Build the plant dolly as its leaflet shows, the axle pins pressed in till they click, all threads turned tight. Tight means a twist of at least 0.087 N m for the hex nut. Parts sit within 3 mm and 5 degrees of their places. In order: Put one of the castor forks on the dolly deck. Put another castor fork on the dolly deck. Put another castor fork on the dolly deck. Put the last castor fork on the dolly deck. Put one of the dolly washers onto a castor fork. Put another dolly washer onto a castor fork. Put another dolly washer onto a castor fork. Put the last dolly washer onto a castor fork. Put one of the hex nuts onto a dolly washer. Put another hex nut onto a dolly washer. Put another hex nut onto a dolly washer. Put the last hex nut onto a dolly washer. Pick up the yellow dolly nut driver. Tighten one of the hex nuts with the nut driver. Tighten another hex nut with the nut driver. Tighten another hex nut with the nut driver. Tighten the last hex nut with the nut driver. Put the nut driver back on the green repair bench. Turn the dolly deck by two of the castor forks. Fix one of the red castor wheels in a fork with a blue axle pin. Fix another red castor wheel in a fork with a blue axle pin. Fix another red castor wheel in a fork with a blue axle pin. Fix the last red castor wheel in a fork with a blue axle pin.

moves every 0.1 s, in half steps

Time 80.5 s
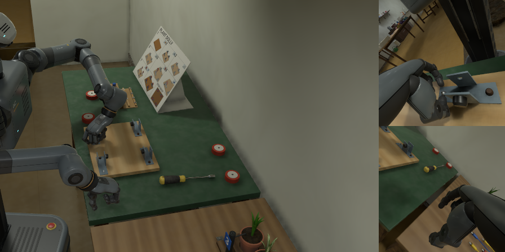C536 R456774509500600500585500552037t517509623i527583625m506544575r487540566e351711474 L426803624500600500565500576010t517472608i526436609m506456574r487460566e395740711

L500476500m500500501r500500501
L500456500
L500440500
L500440500
L500454500
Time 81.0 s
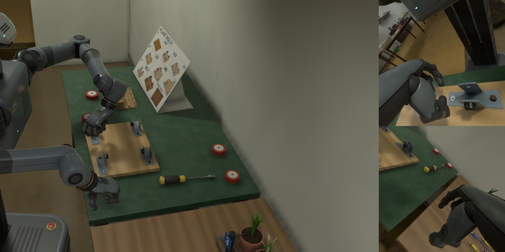C536 R456774509500600500585500552037t517509623i527583625m506544575r487540566e351711474 L426791624500600500565500576010t517472608i526436609m506456575r487460567e394735712

L500472500
L500488500e500488503
hold
hold
L504496518500494500500
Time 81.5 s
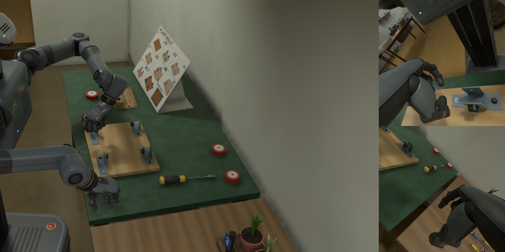C536 R456774509500600500585500552037t517509623i527583625m506544575r487540566e351711474 L426787624500600500565500576010t517472608i526436609m506456575r487460567e394733712

L510490541500486500500
L515486567500478500500
L519482585500472500500
L522480599500466500500
L523480606500464500500
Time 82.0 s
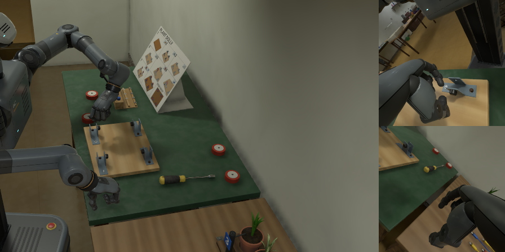C536 R456774509500600500585500552037t517509623i527583625m506544575r487540566e351711474 L431783642500600499547500588010t517472608i526436609m506456575r487460567e379726720

L526484609501464501500
L527490611501462501500
L526496609501464499500
L525498610501464499500
L525500610501464501500
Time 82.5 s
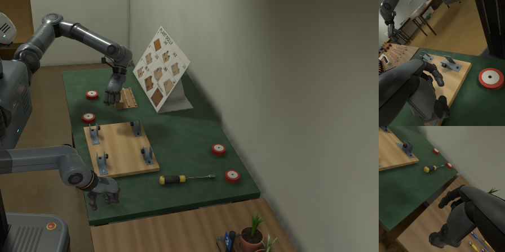C536 R456774509500600500585500552037t517509623i527583625m506544575r487540566e351711474 L437781669501600500518500598010t517472608i526436609m506456575r487460567e363717723

L526506609501462501500
L526518606500462500500
L525528605500464500500
L523540601501464499500
L522550596501464499500
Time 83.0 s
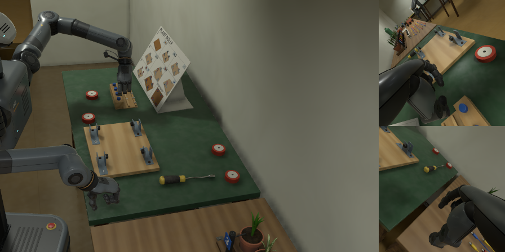C536 R456774509500600500585500552037t517509623i527583625m506544575r487540566e351711474 L445785698500600499483501598010t517472608i526436609m506456575r487460567e359716724

L521552586501466499500
L519546577503470500500e511510500
L512534558501478501500e511510500
L510520538501486499500
L503512517501492499500
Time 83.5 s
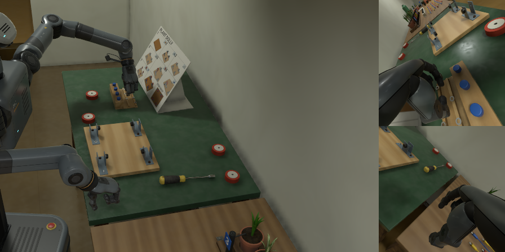C536 R456774509500600500585500552037t517509623i527583625m506544575r487540566e351711474 L450797719500600500456500590010t517472608i526436609m506456575r487460567e361720724

L501504504
hold
hold
L497514497
L494528494
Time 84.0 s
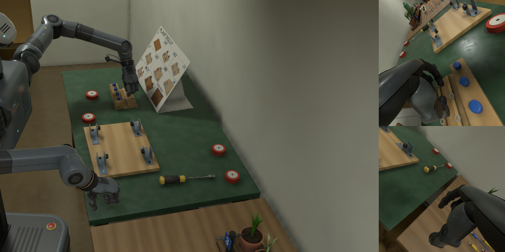C536 R456774509500600500585500552037t517509623i527583625m506544575r487540566e351711474 L450798719500600500455500589010t517472608i526436609m506456575r487460567e361720724

L494534494
L497532497
L499524499
L500514500
L500506500
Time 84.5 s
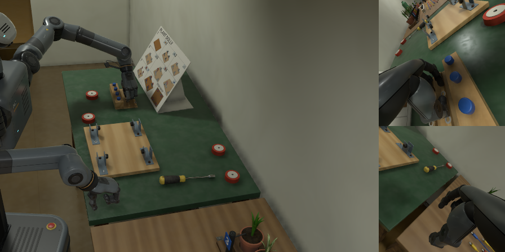C536 R456774509500600500585500552037t517509623i527583625m506544575r487540566e351711474 L449806718500600500455500589010t517472608i526436609m506456575r487460567e362723725

hold
hold
Lt501498500i500503500
L500502500t500495500i499505500
hold
Li500505500
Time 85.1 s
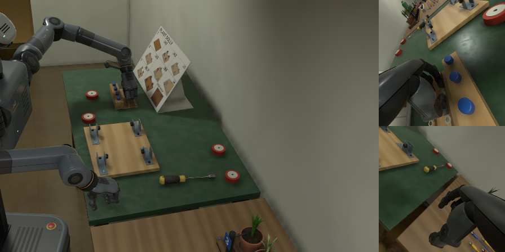C536 R456774509500600500585500552037t517509623i527583625m506544575r487540566e351711474 L449806718500600500455500589003t517468608i525440609m506456575r487460567e362723725

Li500505500
Lt500498500
Lt500497500i500505500
Lt500501500i500500501
L500504500t501499499i500502499m500500499r500500499
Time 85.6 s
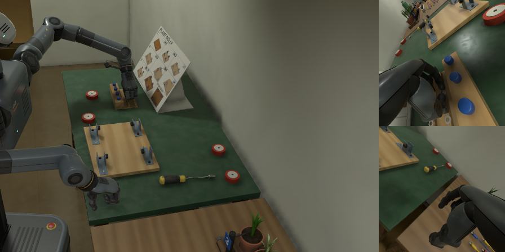C536 R456774509500600500585500552037t517509623i527583625m506544575r487540566e351711474 L449806718500600500455500589000t517467608i525445609m506456575r487460567e362723725

Lt501497498i500503497m500500497r500500497
Li500502498
Lt501496499i500504499m500500497r500500497
L500500500m500500497r500500497
Lm500500497r500500497
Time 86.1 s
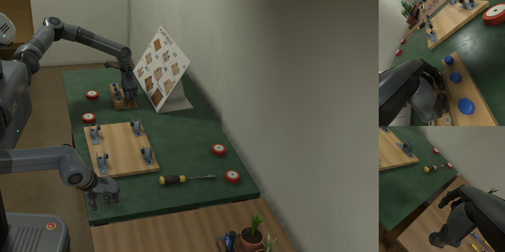C536 R456774509500600500585500552037t517509623i527583625m506544575r487540566e351711474 L449806718500600500455500589000t517467608i525445609m506456570r487460562e362723725

hold
L500500500m500500497r500499497
L500494500
L499486501
L500472500m500499498r500499499
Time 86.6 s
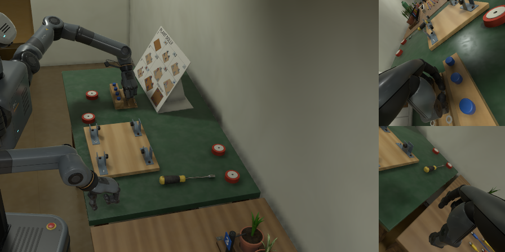C536 R456774509500600500585500552037t517509623i527583625m506544575r487540566e351711474 L449804718500600500455500589000t517467608i525445609m506456566r487459558e362722724

L500460500
L500456500
L500458500
L501476499
L500492500
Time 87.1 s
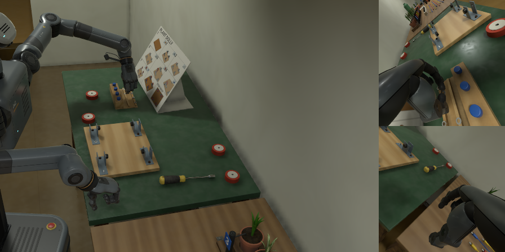C536 R456774509500600500585500552037t517509623i527583625m506544575r487540566e351711474 L449795718500600500455500589000t517467608i525445609m506455565r487458558e360718724

L500500500
hold
L500496497
L500482492
L500462480500502500500
L499440459500504500500
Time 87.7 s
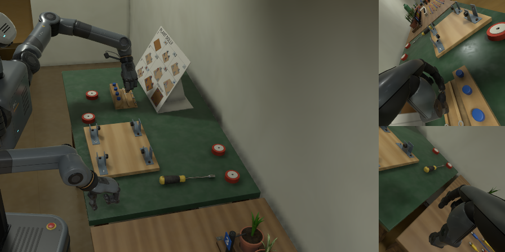C536 R456774509500600500585500552037t517509623i527583625m506544575r487540566e351711474 L449791716500600500456500590000t517467608i525445609m506455565r487458558e358717724

L498428438500508500500
L496432417499514501500
L496446400499520501500
L498468390500526500500
L498486384500530500500
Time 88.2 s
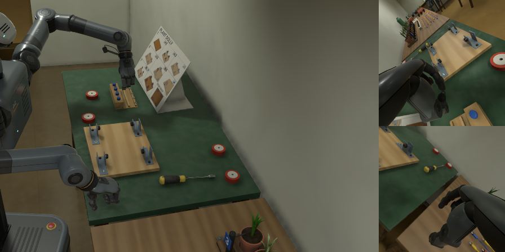C536 R456774509500600500585500552037t517509623i527583625m506544575r487540566e351711474 L448776696500600500467500594000t517467608i525445609m506455565r487458558e357713723

L497496383499532501500
L497498380497532500500
L497500380499532499500e552524496
L495500381500532500500
L497500383499532501500
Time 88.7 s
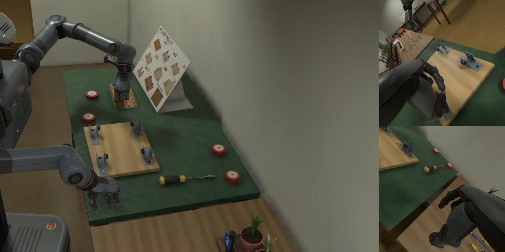C536 R456774509500600500585500552037t517509623i527583625m506544575r487540566e351711474 L446775661500600501500499600000t517467608i525445609m506455565r487458558e370720722

L498502381497530500500
L498500381499530499500
L495500381500532500500e587530460
L495500381500532500500e589522448
L497500383499532499500
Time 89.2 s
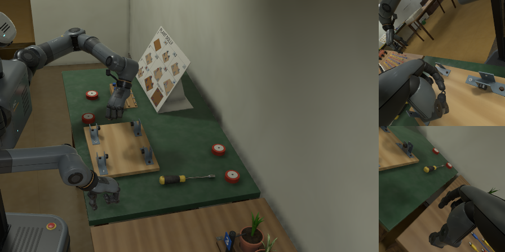C536 R456774509500600500585500552037t517509623i527583625m506544575r487540566e351711474 L445775632499600501527500596000t517467608i525445609m506455565r487458558e393729713

L497500383499530499500
L495500381500530500500
L495508381500530500500e576516411
L497518385499530499500e566512407
L497536391497526500500e553520408
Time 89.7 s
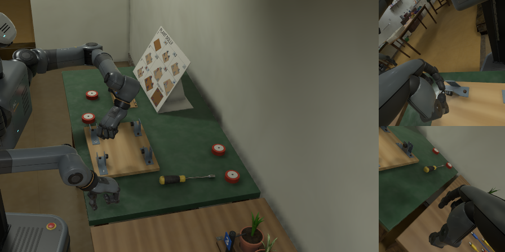C536 R456774509500600500585500552037t517509623i527583625m506544575r487540566e351711474 L444777597500600501556499583000t517467608i525445609m506455565r487458558e414734690

L498554401497520500500
L498568418499514499500
L498574441499508499500
L499564462499504499500
L500546480
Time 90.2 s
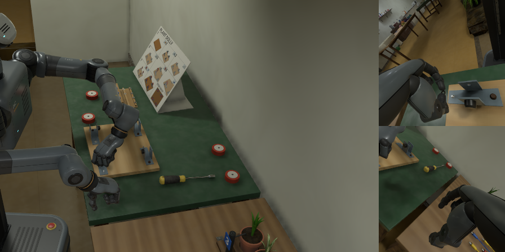C536 R456774509500600500585500552037t517509623i527583625m506544575r487540566e351711474 L443794577500600501565500576000t517467608i525445609m506455565r487458558e421743671

L500524492
hold
Lt500496499i500504497
hold
L499500501
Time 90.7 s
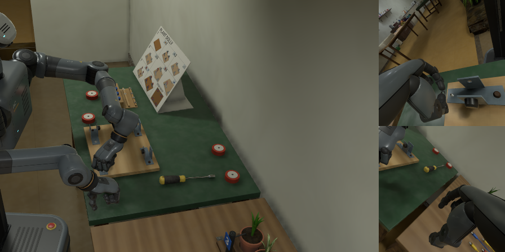C536 R456774509500600500585500552037t517509623i527583625m506544575r487540566e351711474 L443797575500600500565500576000t517467608i525446609m506455565r487458558e421745670

L496506507
L493514510
L493516510
L496516507e497500508
hold
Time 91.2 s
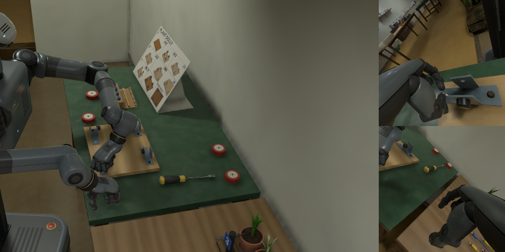C536 R456774509500600500585500552037t517509623i527583625m506544575r487540566e351711474 L442800577500600500565500576000t516467608i525446608m506455565r487458558e420746672

hold
L500500500
hold
Lt502495498i500503499
L500502500
L500504497
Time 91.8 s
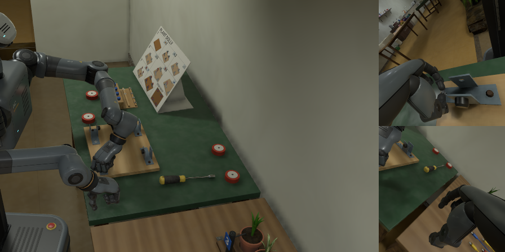C536 R456774509500600500585500552037t517509623i527583625m506544575r487540566e351711474 L442801577500600500565500576000t517467608i525446609m506455565r487458558e420746672

L500504497
L500504500
L500506503
L499506501
L500506500
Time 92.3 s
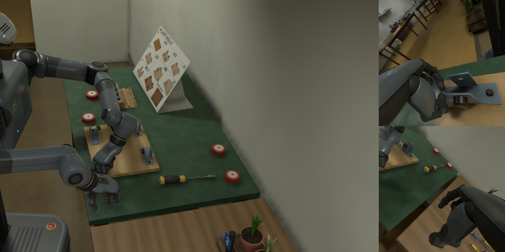C536 R456774509500600500585500552037t517509623i527583625m506544575r487540566e351711474 L442802577500600500565500576000t517467608i525446609m506455565r487458558e420746672

L500506500
hold
hold
hold
Lt501498499i500502499
Lt501500500i500501500
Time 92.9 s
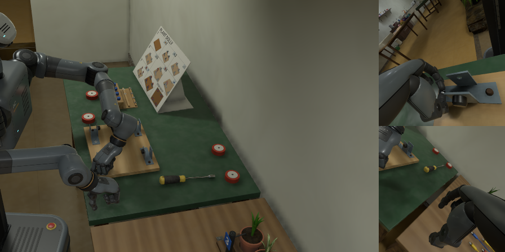C536 R456774509500600500585500552037t517509623i527583625m506544575r487540566e351711474 L442803577500600500565500576000t517467608i525446609m506455565r487458558e420747672

Lt500501500i500499500
Lt500502500i500498500
Lt499503500i500497500
Lt500507500i501491500m500501504r500501504
Lt500504499m500500506r500501505
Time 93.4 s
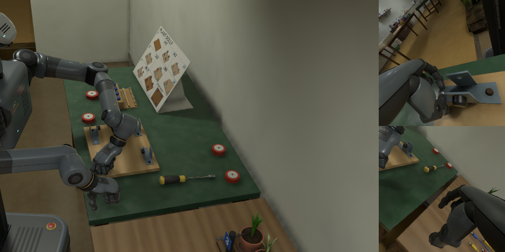C536 R456774509500600500585500552037t517509623i527583625m506544575r487540566e351711474 L442803577500600500565500576006t517470608i525441609m506456566r487458559e420747672

Lm500500506r500501506
Lm500500505r500501505
Li500499500m500501504
L500490500
L500476500r500500501
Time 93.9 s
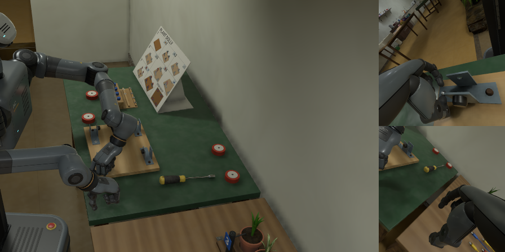C536 R456774509500600500585500552037t517509623i527583625m506544575r487540566e351711474 L442802577500600500565500576010t517472607i526436609m506457574r487460566e420746672

L500456500
L500440500
L499440499
L499454499
L500472500e503480500
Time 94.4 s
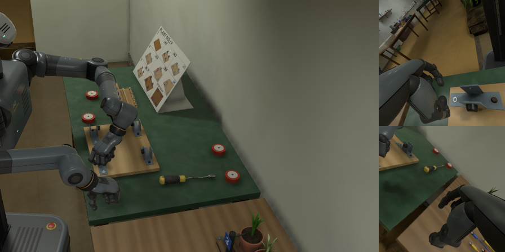C536 R456774509500600500585500552037t517509623i527583625m506544575r487540566e351711474 L442789577500600500565500576010t517472607i526435609m506457574r487460567e421741673

L501486501
hold
hold
hold
L500498520500496500500
L500494542500490500500
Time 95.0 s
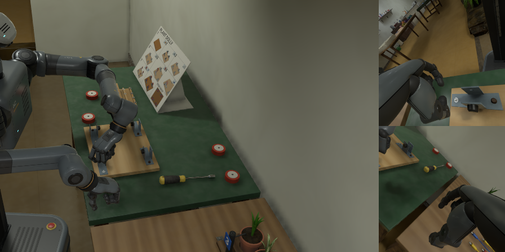C536 R456774509500600500585500552037t517509623i527583625m506544575r487540566e351711474 L442787578500600500565500576010t517472607i526435609m506457574r487460567e421739674

L499490571500484500500
L501488592500480500500
L502486607500478500500e450484594
L502484613500476500500e440480593
L502486613501476501500e431478590
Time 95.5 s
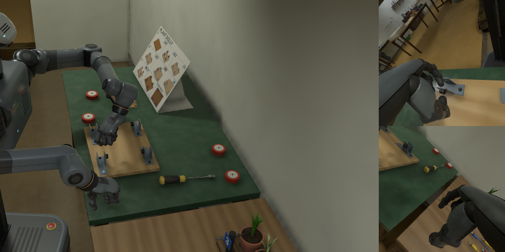C536 R456774509500600500585500552037t517509623i527583625m506544575r487540566e351711474 L443784603501600500549500587010t517472607i526435609m506457574r487460567e409737697

L502486613500476503500e427476580
L503490615501476501500e425474572
L502492616501476501500
L501496615501476501500
L502496613500476500500
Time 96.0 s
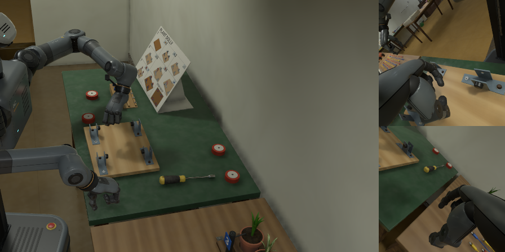C536 R456774509500600500585500552037t517509623i527583625m506544575r487540566e351711474 L444781635500600500527500596010t517473607i526435609m506457574r487460567e388730716

L503498615500474500500
L502500616501474501500
L501500615501476501500
L503500615501476501500
L503504615501476501500
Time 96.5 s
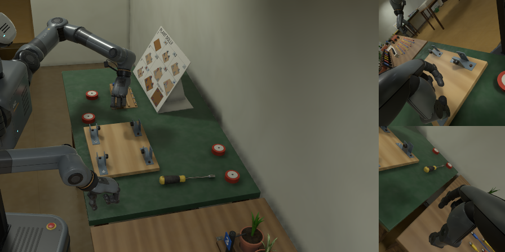C536 R456774509500600500585500552037t517509623i527583625m506544575r487540566e351711474 L444781666500600500504500600010t517473607i526435609m506457574r487460567e368721723

L503506615500476500500
L502514613500474500500
L502522613503474500500
L502530610503476500500
L502534610500476500500
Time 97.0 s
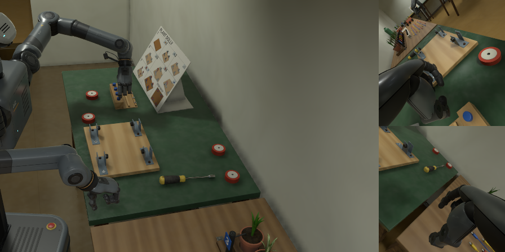C536 R456774509500600500585500552037t517509623i527583625m506544575r487540566e351711474 L445785694500600500482500598010t517473607i526435609m506457574r487460567e359716724

L501538609500476500500
L501538606501476501500
L502536599501478501500e508510500
L502532588501480499500
L502522565501484499500
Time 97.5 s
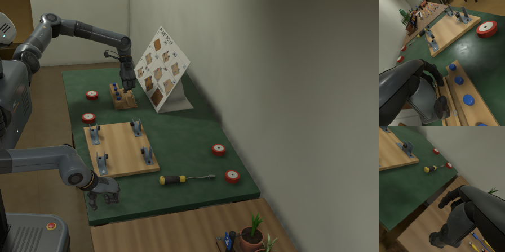C536 R456774509500600500585500552037t517509623i527583625m506544575r487540566e351711474 L446795724500600499460501592010t517473607i526435609m506457574r487460567e360719724

L498516544501490501500
L501506521
L500502506501498499500
hold
hold
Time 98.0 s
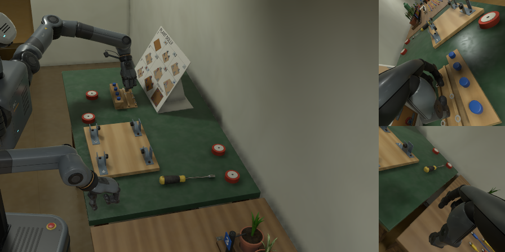C536 R456774509500600500585500552037t517509623i527583625m506544575r487540566e351711474 L446798730500600500455500589010t517473607i526435609m506457574r487460567e361721724

L497514497
L496530496
L497536497
L499532499
L499524499
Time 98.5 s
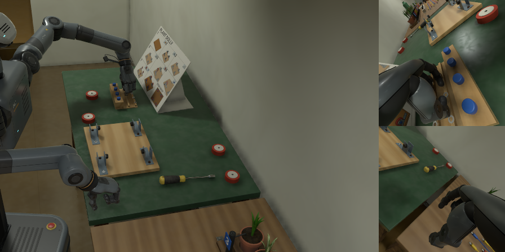C536 R456774509500600500585500552037t517509623i527583625m506544575r487540566e351711474 L446804729500600500455500589010t517473607i526435609m506457574r487460567e362723725

L497514500
L499506501
L500502500
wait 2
Lt500495500i499505500
hold
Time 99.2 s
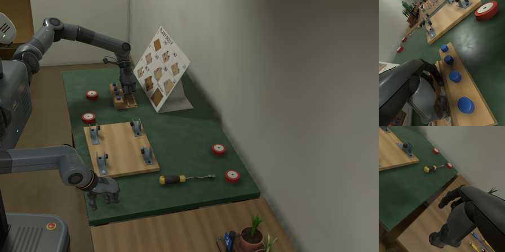C536 R456774509500600500585500552037t517509623i527583625m506544575r487540566e351711474 L445806729500600500455500589009t517472607i525436609m506457574r487460567e362724725

hold
Li499504500
Li500504500
L500502500t500498500i500504500
Lt500497500i500504500
